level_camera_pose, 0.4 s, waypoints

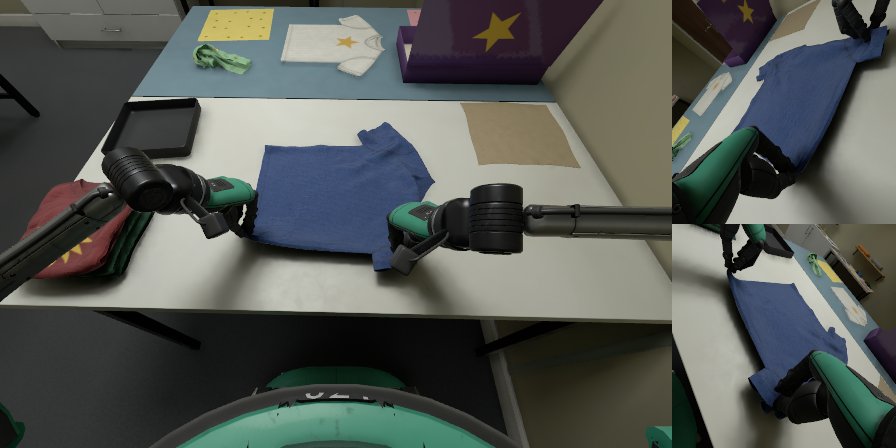R 118 457 231, 6 99 -10, -47 11 88, 0, tips 14 40 124, 21 52 126, 4 51 125, -12 47 122, -28 49 109. L -173 460 285, -6 99 -8, -59 -10 -80, 0, tips 16 -38 125, 22 -50 125, 8 -48 126, -13 -47 122, -27 -49 110. Base. Head 0 51. Camera 1297, 0 84 54, 100 0 0
R529614308506599490453511588000t500500500i500500500m500500500r500500500l500500500 L457615321494599492441490420000t500500500i500500500m500500500r500500500l500500500 B500500500 E500500

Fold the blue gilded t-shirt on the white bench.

R529619302509598485451517586000t506531485i497480491m501492496r500501500 L457619316490599487439483422000t503466484i496520491m498509495
